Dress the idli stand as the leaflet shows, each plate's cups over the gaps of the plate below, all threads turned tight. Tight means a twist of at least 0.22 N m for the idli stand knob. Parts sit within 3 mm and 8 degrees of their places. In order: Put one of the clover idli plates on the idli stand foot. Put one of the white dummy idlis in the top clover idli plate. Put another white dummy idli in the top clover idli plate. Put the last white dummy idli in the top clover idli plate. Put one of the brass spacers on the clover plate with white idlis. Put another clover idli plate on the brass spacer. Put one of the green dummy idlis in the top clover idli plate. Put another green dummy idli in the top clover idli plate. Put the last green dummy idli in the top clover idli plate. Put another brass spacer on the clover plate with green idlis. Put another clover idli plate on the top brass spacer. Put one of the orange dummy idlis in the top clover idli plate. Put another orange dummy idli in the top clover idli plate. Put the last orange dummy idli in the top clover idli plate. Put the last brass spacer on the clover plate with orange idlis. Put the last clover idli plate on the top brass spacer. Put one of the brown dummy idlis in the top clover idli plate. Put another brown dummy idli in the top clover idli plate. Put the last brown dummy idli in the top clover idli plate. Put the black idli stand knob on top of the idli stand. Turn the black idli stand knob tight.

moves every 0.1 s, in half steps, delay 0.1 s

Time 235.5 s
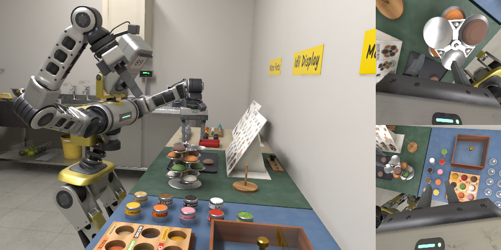C510 R468515441555582515526500404032e396528446 L509567544500600500401500485066e500519615

L542536583500472500500
L538542582500472500500
L535548581500472500500
L531552580502472501500
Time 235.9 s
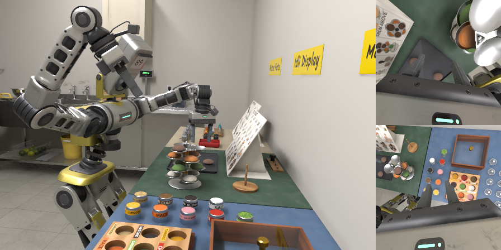C510 R468515441555582515526500404032e396528446 L519575562500600499407500464066e502524633

L531554578502472501500
L531554578500474500500
L530554576500474500500
L527552571501476498500e487522550
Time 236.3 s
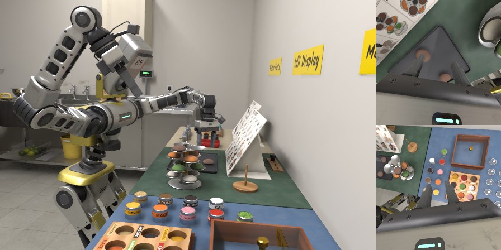C510 R468515441555582515526500404032e396528446 L525587580500600500416499445066e501530648

L521548555501480498500e488516538
L512540534500488500500
L506528516
hold
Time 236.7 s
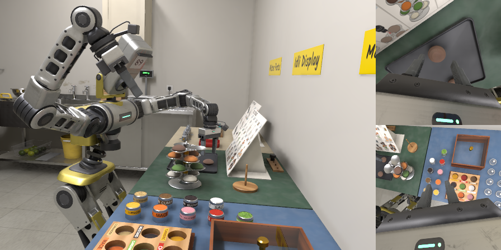C510 R468515441555582515526500404032e396528446 L530597592500600500425500434066e498535657

hold
hold
hold
L500518500
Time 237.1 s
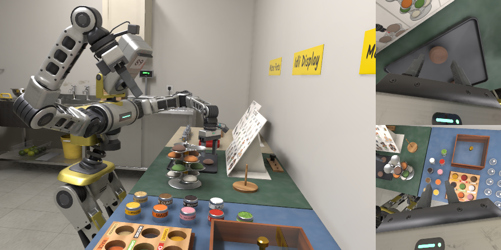C510 R468515441555582515526500404032e396528446 L530599592500600500425500433066e498535657

L500536500
L498542499
L498534499
L500520500
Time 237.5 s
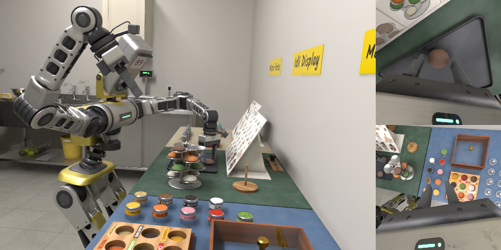C510 R468515441555582515526500404032e396528446 L530606592500600500425500433066e499538657

hold
hold
hold
L500500500500498500494
hold
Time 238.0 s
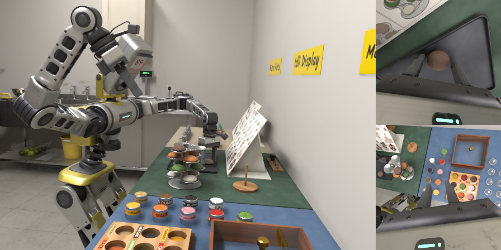C510 R468515441555582515526500404032e396528446 L530607592500600500425500433066e499539657

L500500500500500500494
hold
L500500500500500500494
hold
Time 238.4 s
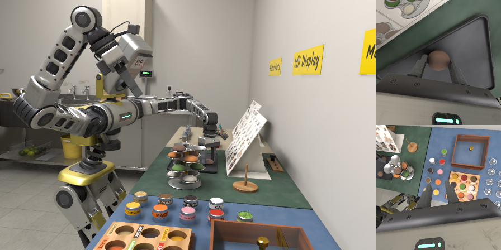C510 R468515441555582515526500404032e396528446 L530607592500600500426500433054e499539657

hold
hold
L500488500500500500494
L500466500
L490442491500502500500
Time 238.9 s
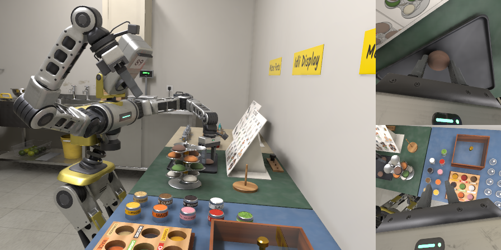C510 R468515441555582515526500404032e396528446 L530606592500600500426500433051e499539657

L475428479500506500500
L461426461500510500500
L451434444500512500500e505460464
L446444430502514501500e509460451
